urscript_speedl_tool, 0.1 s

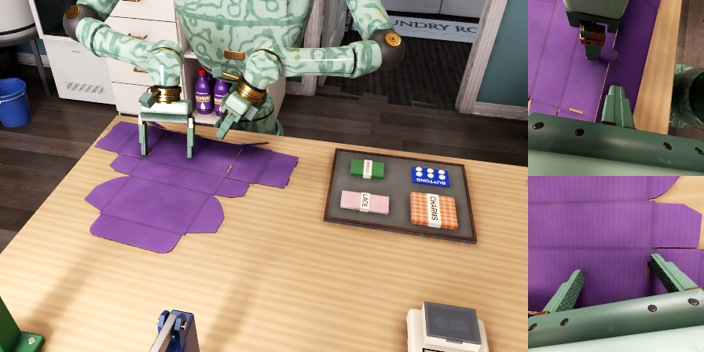R -225 690 947, -4 93 -36, -100 0 10, 100. L -97 662 980, -51 86 -7, 27 24 93, 0. Base. Camera 1588, 0 63 78, 100 -1 0

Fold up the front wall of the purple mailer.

speedl(in_tool([0.000, 0.000, 0.000, 0.00, 0.00, 0.00]), a=5) # right
rq_move(23) # right
speedl(in_tool([0.000, -0.104, -0.084, 0.02, 0.03, -0.13]), a=5) # left
rq_move(254) # left
set_base([0.000, 0.000, 0.00])
